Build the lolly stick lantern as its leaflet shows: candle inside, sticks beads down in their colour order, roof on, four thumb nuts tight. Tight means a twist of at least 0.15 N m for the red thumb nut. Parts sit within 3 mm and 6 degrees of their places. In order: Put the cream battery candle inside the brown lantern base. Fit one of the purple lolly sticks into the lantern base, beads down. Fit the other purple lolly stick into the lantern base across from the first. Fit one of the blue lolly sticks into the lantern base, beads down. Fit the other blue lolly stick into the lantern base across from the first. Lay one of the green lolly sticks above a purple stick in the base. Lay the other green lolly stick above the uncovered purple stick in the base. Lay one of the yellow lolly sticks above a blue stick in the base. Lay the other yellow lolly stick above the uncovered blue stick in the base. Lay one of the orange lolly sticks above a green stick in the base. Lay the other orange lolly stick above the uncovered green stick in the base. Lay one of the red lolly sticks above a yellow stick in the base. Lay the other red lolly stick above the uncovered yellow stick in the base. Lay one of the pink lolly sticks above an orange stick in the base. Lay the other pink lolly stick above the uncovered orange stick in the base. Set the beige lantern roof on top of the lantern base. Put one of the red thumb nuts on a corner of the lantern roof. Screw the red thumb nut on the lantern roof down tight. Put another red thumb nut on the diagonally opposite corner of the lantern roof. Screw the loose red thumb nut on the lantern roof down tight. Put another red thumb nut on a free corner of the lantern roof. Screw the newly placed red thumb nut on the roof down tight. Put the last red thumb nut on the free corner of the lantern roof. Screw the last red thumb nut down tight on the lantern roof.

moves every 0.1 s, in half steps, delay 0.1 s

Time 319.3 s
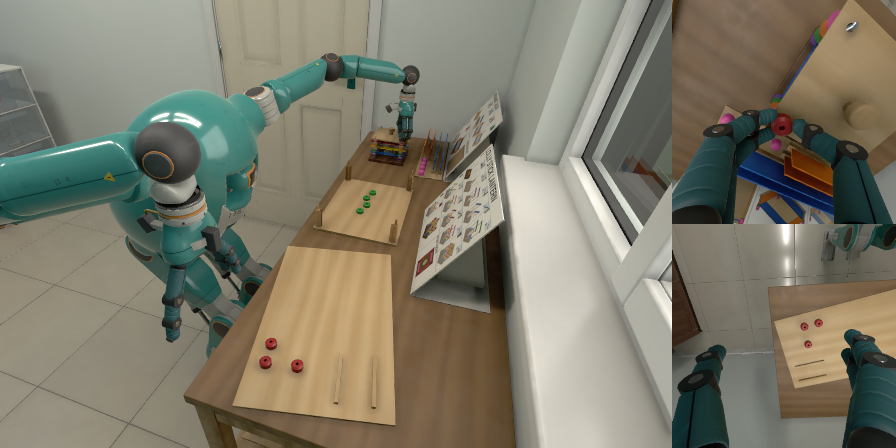C535 R453606351500600500531500595126t500425646i512574647m488574647e381568355 L572639605500600500490500600015t500517645i512485646m488483646e498572595

L502500500502612498500t500490497i500506498m500508498
L502500500500612500500e503500496
L502500500500610500500t500491497
L502500498502610498500i500505498m500507497
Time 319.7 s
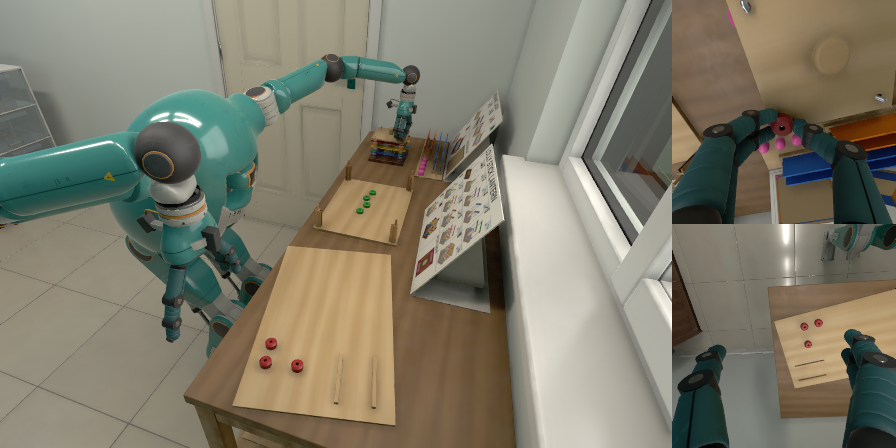C535 R453606351500600500531500595126t500425646i512574647m488574647e381568355 L572638605500600500568500573016t500517645i512485646m488483647e498573595

L502502498502612498500t500493497
L502502498500612500500i500504499m500506498
L500500498500610500500t500494498
L500500498502612498500t500493497e498494500
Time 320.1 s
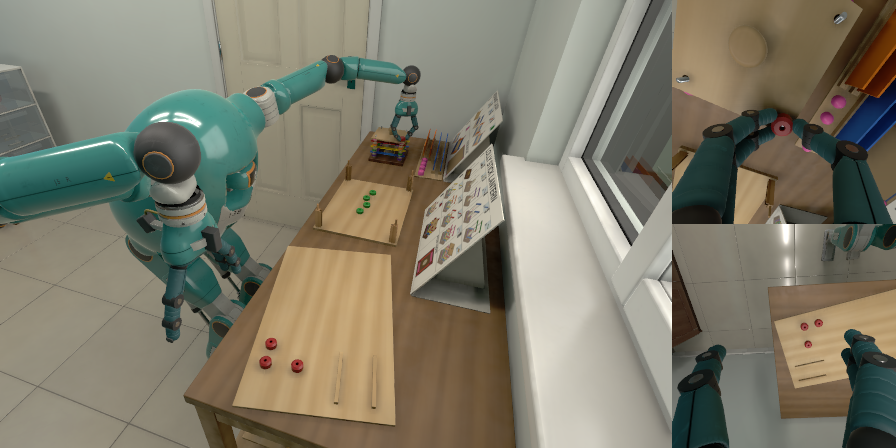C535 R453606351500600500531500595126t500425646i512574647m488574647e381568355 L573639605500600500600500509016t500517645i512485646m488483646e499574595

L500502498502612498500t500492497i500506498m500507498
L500500498500610500500i500505498
L498500500500610500500
L498502498500612498500
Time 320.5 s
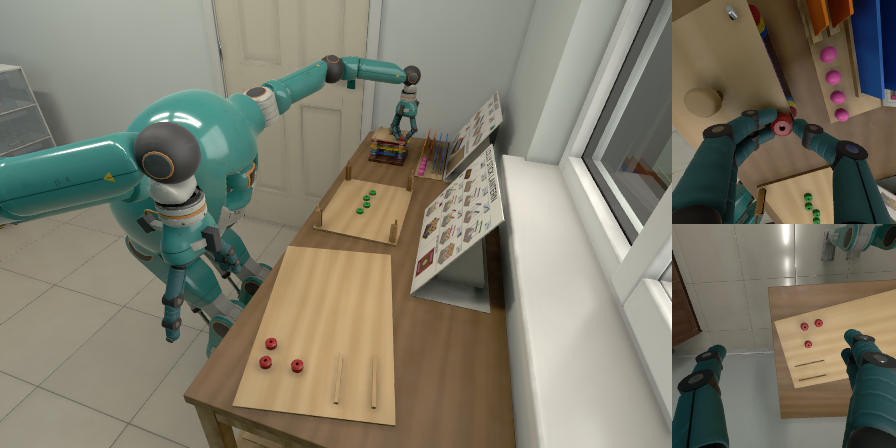C535 R453606351500600500531500595126t500425646i512574647m488574647e381568355 L573639605500600500573500432016t500517645i512484646m488483646e499574595

L498500500500612498500
L498500500500610500500
L498502500502610500500i500506498
L498500500502612498500e500496502
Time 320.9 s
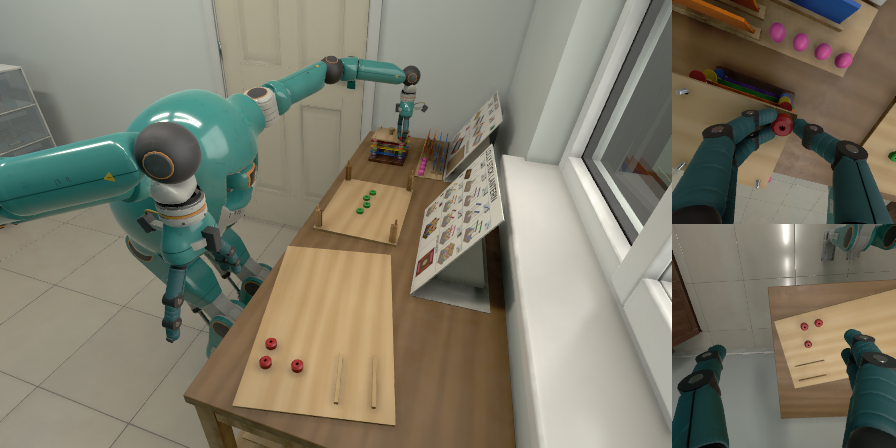C535 R453606351500600500531500595126t500425646i512574647m488574647e381568355 L572639604500600500497500400016t500517645i512484646m488483646e498575596

L498500500500612498500
L498502502500610500500
L498502502500610500500
L500500502500604500500t500494498i500504499m500505498
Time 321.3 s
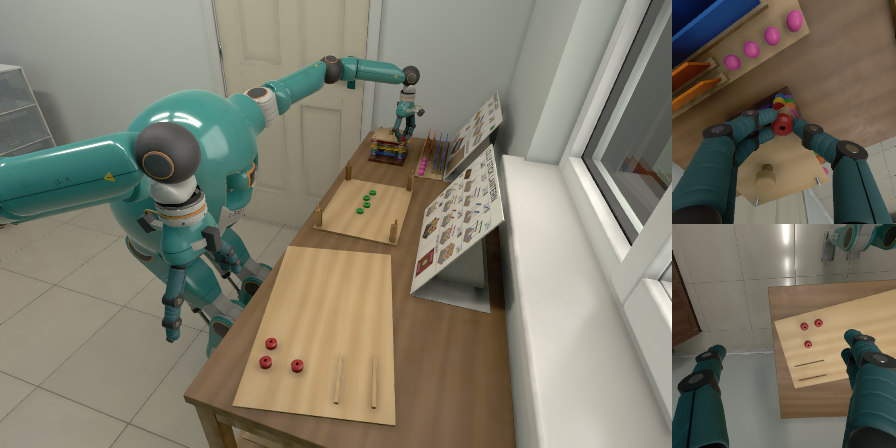C535 R453606351500600500531500595126t500425646i512574647m488574647e381568355 L572639604500600500417500444016t500517645i512484646m488483646e497575597

L500500502500564500500t500498499i500501499m500502499
L500500500500522500500t500501500i500499500m500499500
Lt500502500i500498500m500498500
Lt500503500i500497500m500496500
